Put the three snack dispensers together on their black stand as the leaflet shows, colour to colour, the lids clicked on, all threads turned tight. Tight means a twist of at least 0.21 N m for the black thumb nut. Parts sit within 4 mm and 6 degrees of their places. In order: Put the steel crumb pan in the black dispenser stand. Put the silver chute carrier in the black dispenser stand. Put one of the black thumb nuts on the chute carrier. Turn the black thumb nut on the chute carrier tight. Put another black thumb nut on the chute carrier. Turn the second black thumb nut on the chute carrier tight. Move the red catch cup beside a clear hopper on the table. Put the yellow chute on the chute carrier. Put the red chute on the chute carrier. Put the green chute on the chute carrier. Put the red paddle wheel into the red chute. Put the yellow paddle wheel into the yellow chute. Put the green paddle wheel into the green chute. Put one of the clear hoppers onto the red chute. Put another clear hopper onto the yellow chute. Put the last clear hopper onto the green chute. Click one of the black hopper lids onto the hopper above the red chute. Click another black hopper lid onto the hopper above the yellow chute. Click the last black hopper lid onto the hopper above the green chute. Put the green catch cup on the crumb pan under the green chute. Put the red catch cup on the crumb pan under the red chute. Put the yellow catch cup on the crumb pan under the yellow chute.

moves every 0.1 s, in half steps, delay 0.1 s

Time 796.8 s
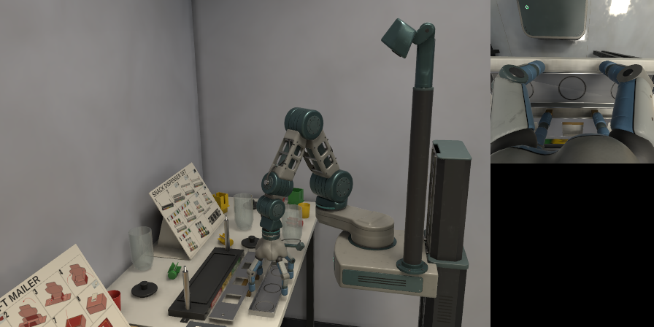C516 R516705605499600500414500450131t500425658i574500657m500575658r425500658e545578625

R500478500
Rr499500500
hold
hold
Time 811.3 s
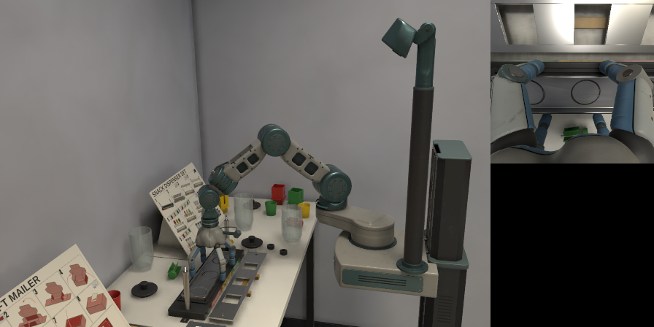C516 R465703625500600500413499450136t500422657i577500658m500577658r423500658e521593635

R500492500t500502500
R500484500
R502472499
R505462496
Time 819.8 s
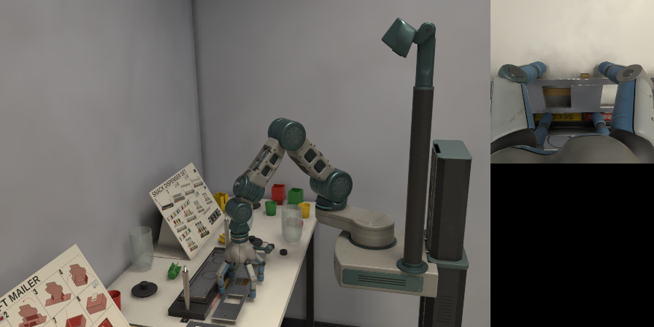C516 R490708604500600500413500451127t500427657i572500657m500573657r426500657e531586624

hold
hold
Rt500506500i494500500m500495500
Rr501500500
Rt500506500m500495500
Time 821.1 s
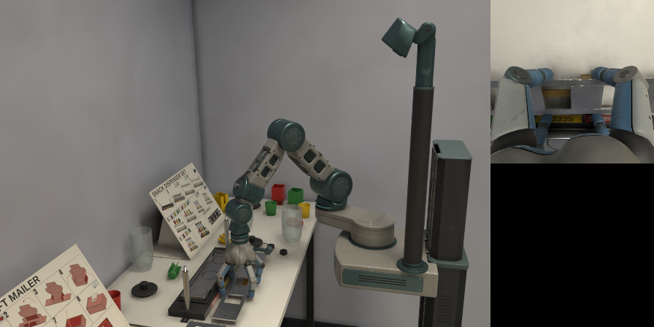C516 R491709604500600500413500451109t500443657i560500657m500571658r427500657e530587624

Rt500524495i462500492m500459495r542500496
R500496500t500527494i459500490m500458494r545500494
R500488500
R500472500t500525495
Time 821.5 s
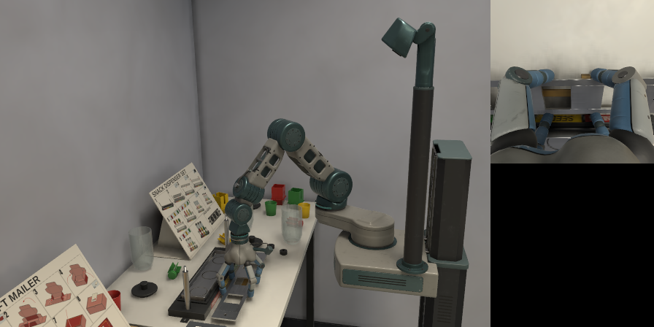C516 R490708603500600500413500451104t500445657i557500657m500567658r430500658e531586624

R500454500r543500494
R498432501
R494412502
R483400506
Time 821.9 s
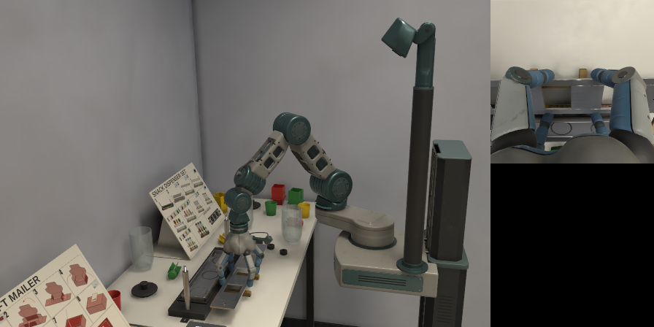C516 R490694604500600500413500451104t500445657i557500657m500567658r430500658e538580628

R471396508
R457400511
R444406515
R431420520
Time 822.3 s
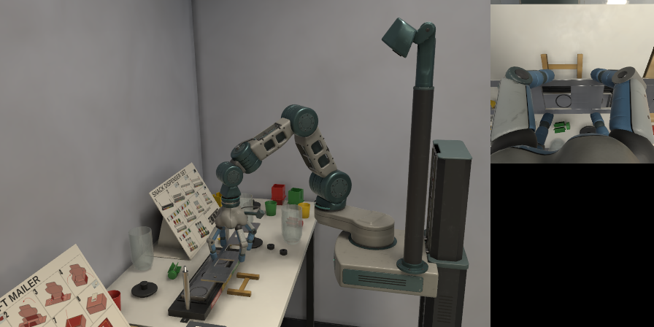C516 R481673606500600499413500451104t500445657i557500657m500567658r430500658e541577631

R419436524503498501500
R421460523e454526497
R431484520e453530498
R450506515e460526495
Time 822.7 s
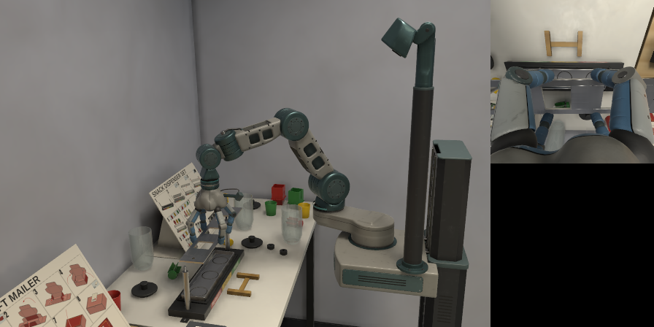C516 R467664610500600500413500450104t500445657i557500657m500567658r430500658e535580631

R472522505e477514493
R490524501
hold
Ri461499490m499459494r543499494
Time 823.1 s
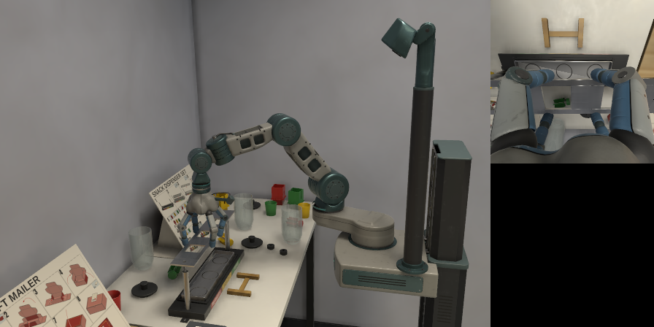C516 R461668612500600500413500450104t500445657i557500657m500567658r430500658e529584630

hold
Ri461499490m499459494r543499494
R502500499i461499490m499459494r543499494
R504502499500502500500i461499490m499459494r543499494
R504504499i461499490m499459494r543499494
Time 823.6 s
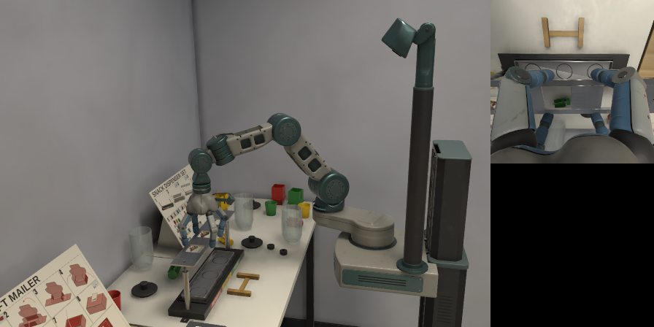C516 R461668612499600500413500450104t500445657i557500657m500567658r430500658e529583630

R504504499500502500500i461499490m499459494r543499494
R504506499i461499490m499459494r543499494
R504508499i461499490m499459494r543499494
R502510499i461499490m498459494r543499494
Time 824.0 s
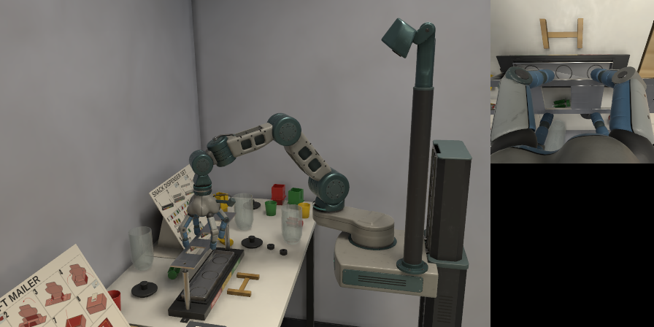C516 R462669612500600500413500451104t500445657i557500657m500567658r430500658e529583630

R500510500i461499490m498459494r543499494
R500512500i462499490m498459494r543499494
R500510500i461499490m498459494r543499494
R500510500i461499490m498459494r543499494
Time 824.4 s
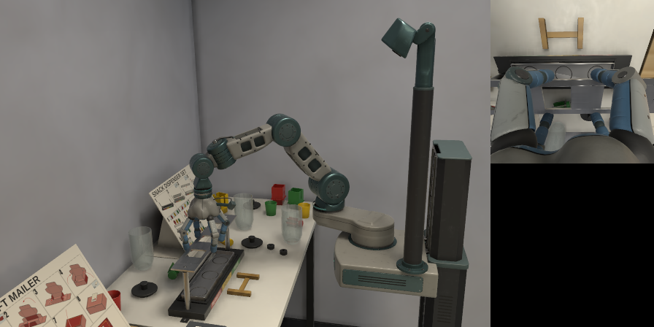C516 R462673612500600500413500452104t500445657i557500657m500567658r431500658e528584630

R500510500i461499490m498459494r543499494
R500506500i461499490m498459494r543499494
Ri461499490m498459494r543498494
Ri461499490m498459494r543498494
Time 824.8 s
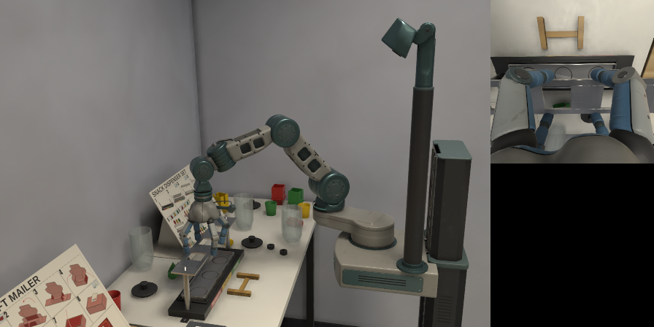C516 R462675612500600500412500452104t500445657i557500657m500567658r431500658e528585630

Ri461498490m498459494r543498494
Ri461498490m498459494r543498494
R500500500t500513498i480499497m499479499r522499499
Rt500499500i499500500m500501500r501500500
Rt500498500i502500500m500502500r498500500
Rt500496500i504500500m500504500r496500500
Rt500485500i513500500m500509500r490500500
Rt500481500i517500500m500513500r487500500
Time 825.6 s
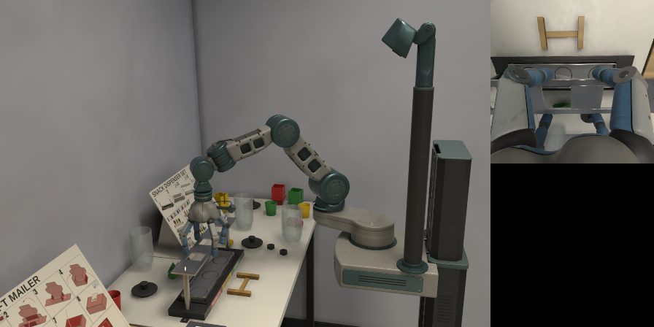C516 R462675612500600500413500451112t500441657i561500658m500572658r427500658e528585630

Rt500486500i513500500m500509500r491500500
Rt500496501i505500500m500501500r500500499
R502498499t500502501m500493500r507500500
R502494499i499500500m500492500r510500500
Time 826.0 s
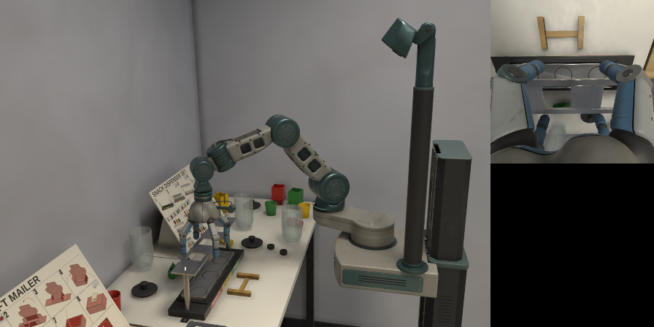C516 R462674612499600500413500451134t500425658i574500658m500579658r420500657e528585630

R500488500
R500480500i499500500
R500482500
hold
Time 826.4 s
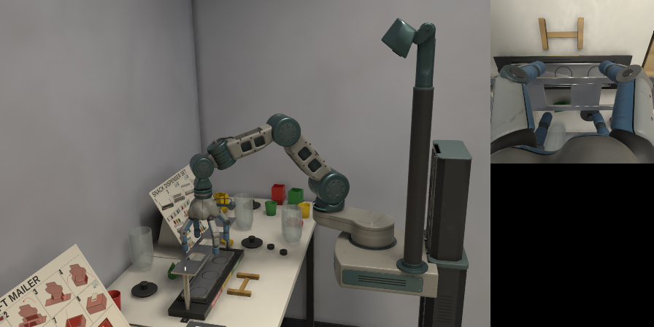C516 R462671612499600500413500451128t500427658i574500658m500573658r426500658e529584630

R500498500499502498500
hold
R501500502500500500500
R501494502t500510500i489500500m500489500r512500500
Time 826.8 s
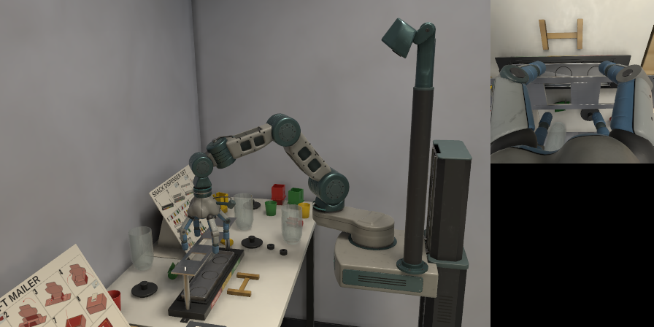C516 R462671612500600500412500452128t500427658i574500658m500573658r427500658e528584630

R500482500
R505474502t500510500i489500500m500489500r512500500
R516472509500502500500t500511500i489500500m500489500r512500500
R532476519t500511500i489500500m500489500r512500500
